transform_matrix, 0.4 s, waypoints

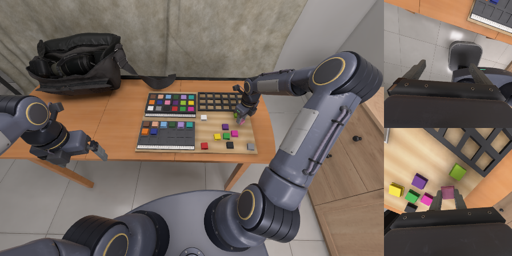R 486 -342 52, 0 0 -100, 47 -88 0, 29. L 288 277 252, 0 0 -100, 0 -100 0, 110. Base. Camera 42 -13 717, 54 -9 -83, -17 -99 0
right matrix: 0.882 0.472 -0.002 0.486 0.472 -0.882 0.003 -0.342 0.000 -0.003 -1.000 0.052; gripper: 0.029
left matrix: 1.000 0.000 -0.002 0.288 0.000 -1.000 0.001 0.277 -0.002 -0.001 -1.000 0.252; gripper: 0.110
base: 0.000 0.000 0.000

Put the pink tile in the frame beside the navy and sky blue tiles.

right matrix: 0.974 0.225 -0.031 0.489 0.224 -0.974 -0.028 -0.196 -0.037 0.021 -0.999 0.069; gripper: 0.000
left matrix: 1.000 0.000 -0.002 0.288 0.000 -1.000 0.000 0.277 -0.002 0.000 -1.000 0.252
